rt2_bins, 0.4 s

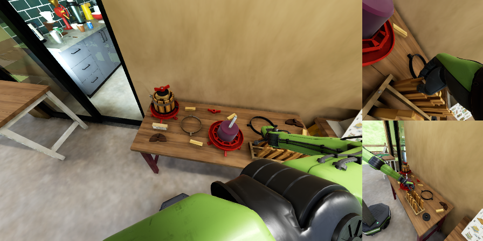R 259 -671 139, -17 -39 -90, 84 -54 7, 10, tips 15 34 125, 24 60 126, 6 59 126, -10 40 66. Base. Head -23 53. Camera 119 -30 819, 56 -24 -80, -39 -92 0

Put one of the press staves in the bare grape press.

0 128 128 128 128 128 128 255 128 132 126 128 126 127 128 125 127 128 128 127 128 128 128 128 128
